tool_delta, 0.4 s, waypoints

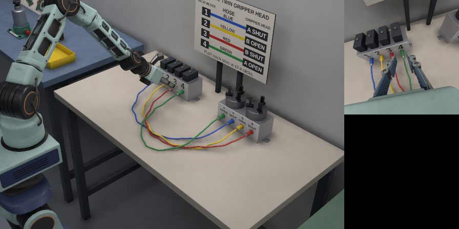R -8 1050 1734, 55 68 49, 67 0 -74, 36. Base. Camera 1156, 0 57 82, 100 0 0

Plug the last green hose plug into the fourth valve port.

R501501421499500500500 B500500500
